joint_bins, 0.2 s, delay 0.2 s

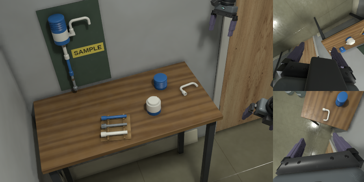R joints -23 45 17 101 -70 -25 -133, 342 -436 1070, 28 25 -93, 47 -88 -9, 94. L joints 11 -9 11 75 -70 -77 113, 457 77 1023, 4 -40 -92, 78 -56 28, 94. Torso joints 741. Base. Camera 1051 706 1947, -17 -71 -69, -95 30 -7

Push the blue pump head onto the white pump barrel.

129 128 124 131 127 127 128 255 128 128 129 128 127 128 128 255 128 133 126 125
